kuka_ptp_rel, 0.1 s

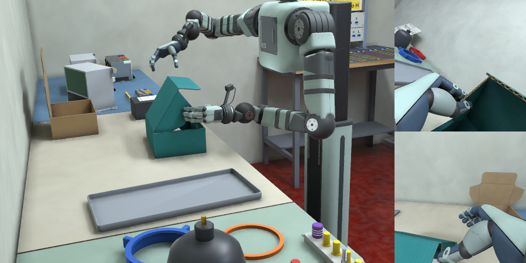R joints 59 72 133 136 52 26 -10, 471 -159 256, 22 71 -67, 96 -26 4, 72, tips 12 -3 105, 17 82 105, 3 82 105, -11 82 102. L joints 2 23 119 116 -72 8 -96, 467 115 150, 88 -48 5, -47 -87 -12, 1, tips 14 -30 105, 18 -43 106, 4 -43 105, -10 -41 101. Torso joints 772. Base. Camera 824 1570 537, -25 -92 -29, -96 27 -5

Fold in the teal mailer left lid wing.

R: PTP_REL {A1 6.76, A2 -5.02, A3 -4.71, A4 -2.45, A5 5.18, A6 -3.68, A7 -0.04}
R: GRIP(80.6)
R: SET_thumb({thumb_x -0.1, thumb_y -3.1, thumb_z -1.9})
R: SET_index({index_x 0.0, index_y 2.8, index_z -2.0})
R: SET_middle({middle_x 0.0, middle_y 2.8, middle_z -1.9})
R: SET_ring({ring_x -1.0, ring_y 5.0, ring_z -2.0})
L: PTP_REL {A1 -0.10, A2 -0.04, A3 -0.05, A4 -0.64, A5 0.04, A6 -0.33, A7 0.58}
L: GRIP(0.0)
SET_torso({t1 3.1})
